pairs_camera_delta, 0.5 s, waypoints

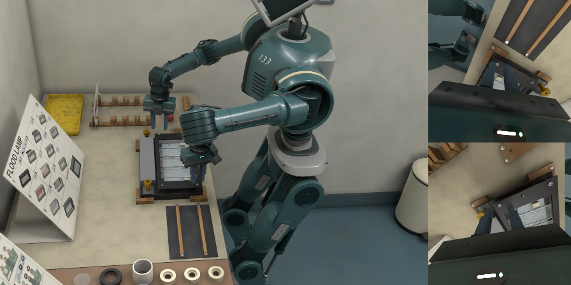R -203 -62 1810, -7 80 59, 99 12 -3, 34. L -54 117 1587, -7 81 59, -91 19 -37, 20. Base. Camera 1124, 7 -80 -59

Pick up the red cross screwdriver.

R: position x=+14 y=-50 z=+67 rotation rx=+17.5 ry=-4.8 rz=-3.2 grip=+21 | L: position x=-24 y=+23 z=-100 rotation rx=+3.4 ry=-33.8 rz=-24.7 | base forward=+0 left=+0 turn_left=+0.0
